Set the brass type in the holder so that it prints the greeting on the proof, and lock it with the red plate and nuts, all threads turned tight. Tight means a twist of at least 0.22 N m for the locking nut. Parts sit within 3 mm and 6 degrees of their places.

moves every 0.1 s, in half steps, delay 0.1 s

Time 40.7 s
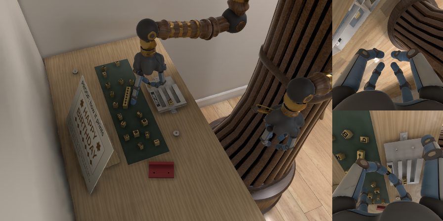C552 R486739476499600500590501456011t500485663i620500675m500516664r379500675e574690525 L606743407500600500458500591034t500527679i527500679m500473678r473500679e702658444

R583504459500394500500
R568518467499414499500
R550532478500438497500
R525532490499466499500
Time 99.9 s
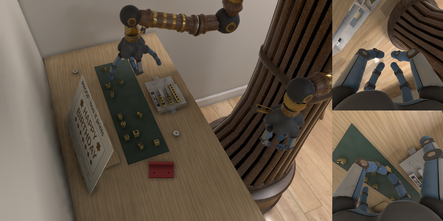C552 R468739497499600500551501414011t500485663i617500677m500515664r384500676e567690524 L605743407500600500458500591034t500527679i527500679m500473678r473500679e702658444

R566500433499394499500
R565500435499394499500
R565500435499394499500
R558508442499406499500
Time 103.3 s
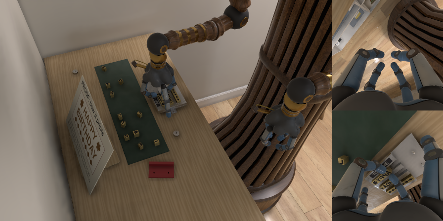C552 R493749470500600500593500536018t500481663i622500674m500519664r378500674e577690531 L606743407500600500458500591034t500527679i527500679m500473678r473500679e702658444

R477462517500510500500i514500489r487500491
R452460532500518500500i511500492r488500491
R423474549500528500500
R401490564500536500500i504500497r495500496
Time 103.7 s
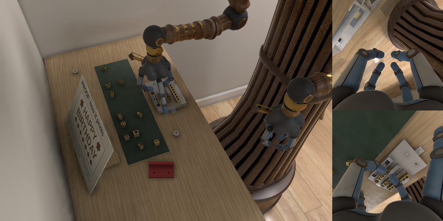C552 R486741475499600500596501527018t500481663i643500660m500519663r357500660e572690527 L606743407500600500458500591034t500527679i527500679m500473678r473500679e702658444

R393498570500540500500
R391498572501542501500
R391498572501542501500
R391498572501542501500e424482444
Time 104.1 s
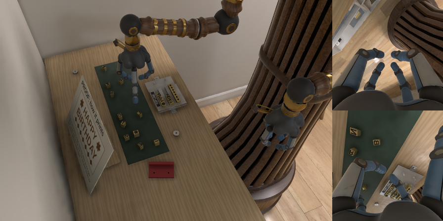C552 R465741488500600499600500500018t500481663i646500658m500519663r354500658e563689519 L605743407500600500458500591034t500527679i527500679m500473678r473500679e702658444

R393498570501542501500
R394498566503540503500
R396498570503538503500
R407500561503536503500
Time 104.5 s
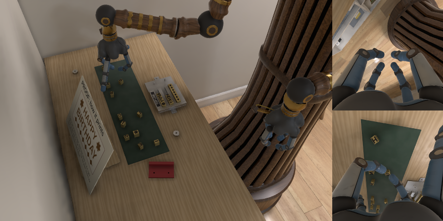C552 R441741504501600499595498469018t500481663i646500658m500519663r354500658e543684508 L605743407500600500458500591034t500527679i527500679m500473678r473500679e702658444

R433508544502526504500
R464516524502514504500
R488512510
hold
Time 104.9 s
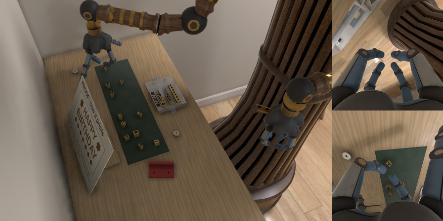C552 R426743513501600499587498451018t500481663i646500658m500519663r354500658e529677505 L605743407500600500458500591034t500527679i527500679m500473678r473500679e702658444

hold
hold
R506514505501502501500
R510530509501504501500
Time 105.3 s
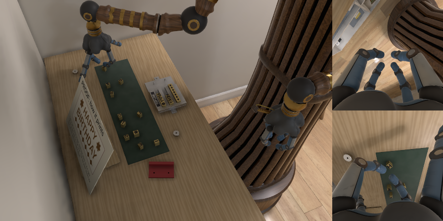C552 R425744514500600500587500451018t500481663i646500658m500519663r354500658e529677505 L605743407500600500458500591034t500527679i527500679m500473678r473500679e702658444

R509532508
R506522503
R503512500
hold
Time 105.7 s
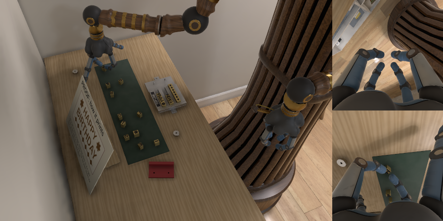C552 R427750515500600500586500449018t500481663i646500658m500519663r354500658e531678507 L605743407500600500458500591034t500527679i527500679m500473678r473500679e702658444

hold
hold
Rt500506499m500495500
hold
Rt500505500m500495500
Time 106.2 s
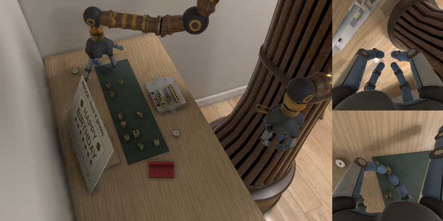C552 R427751515500600500586500449016t500483663i646500658m500518663r354500658e531678507 L605743407500600500458500591034t500527679i527500679m500473678r473500679e702658444

Rt500500499m500499499
Rt500504496i498500502m500492494r502500501
Rt500509493i494500505m500486489r505500505
Rt500512491i491500508m500482486r508500506
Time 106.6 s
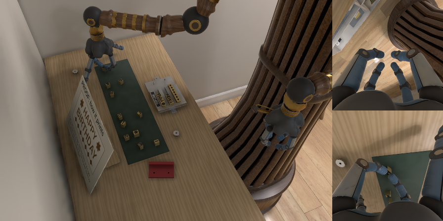C552 R427751515500600500586500449011t500485663i645500659m500516663r356500659e531678507 L605743407500600500458500591034t500527679i527500679m500473678r473500679e702658444

Ri492500507r508500506
R501488501i492500506r508500506
R501466501i492500506r508500506
R514450491500512500500r508500505
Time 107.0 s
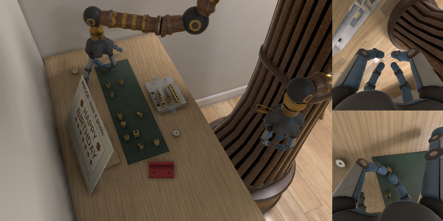C552 R427750515500600500586500449011t500485663i636500666m500516663r364500665e531678507 L605743407500600500458500591034t500527679i527500679m500473678r473500679e702658444

R537444477500534500500i498500501r508500505e530510484
R558456466500554500500r508500505
R569478457500566500500r508500505
R576494455499572499500i497500502r508500504
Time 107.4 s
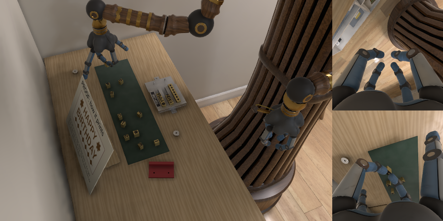C552 R433739511499600500572501431011t500485663i629500671m500516663r374500672e538681505 L605743407500600500458500591034t500527679i527500679m500473678r473500679e702658444

R574500457499572499500i495500503
R572500457499570499500
R570500459497570497500i498500501r504500501
R569500457497568497500i498500501
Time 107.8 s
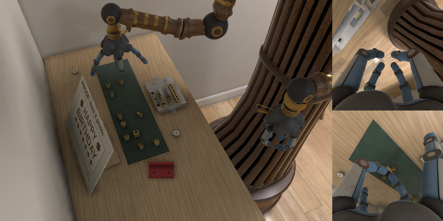C552 R451739500498600501519501402011t500485663i624500674m500516663r382500676e556687511 L605743407500600500458500591034t500527679i527500679m500473678r473500679e702658444

R569500457497566497500
R569500460499566499500
R568500461499564499500i498500501
R566502460497564497500
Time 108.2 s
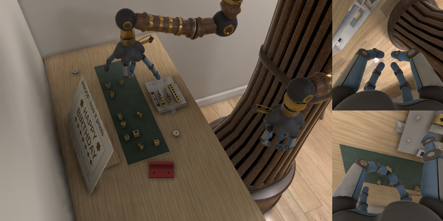C552 R464739492498600501475500403011t500485663i623500674m500516663r385500677e564689518 L605743407500600500458500591034t500527679i527500679m500473678r473500679e702658444

R566502460497564497500
R567500459497564497500
R569500460497564497500i498500501
R569504460499564499500e528500526
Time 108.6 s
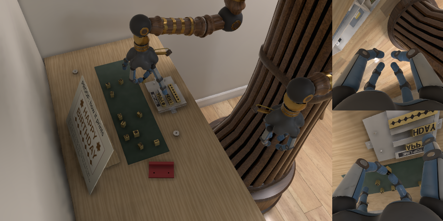C552 R478739483499600501432500426011t500485663i622500675m500516663r385500677e570690528 L605743407500600500458500591034t500527679i527500679m500473678r473500679e702658444

R559518465499556499500
R546532474499544499500
R526532483499524499500
R510526495499508499500
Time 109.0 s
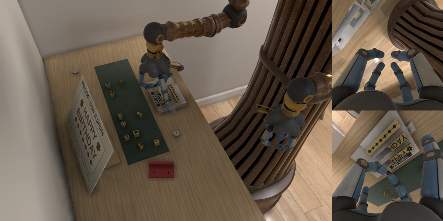C552 R491743476499600501408499461011t500485663i620500676m500516663r385500677e576690534 L606743407500600500458500591034t500527679i527500679m500473678r473500679e702658444

hold
R501504501
hold
hold
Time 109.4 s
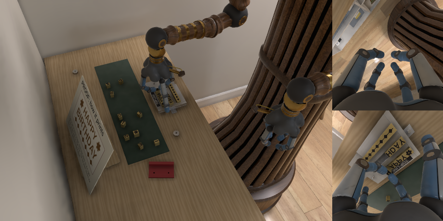C552 R492746475499600500407500464011t500485663i620500676m500516663r385500677e576690534 L605743407500600500458500591034t500527679i527500679m500473678r473500679e702658444

R501502499
R501506499499498499500
R501504499
hold
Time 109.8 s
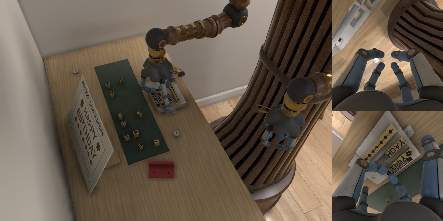C552 R492747475500600500407500463011t500485663i620500676m500516663r385500677e576690534 L606743407500600500458500591034t500527679i527500679m500473678r473500679e702658444

hold
R501506499
R501512499
R503510497
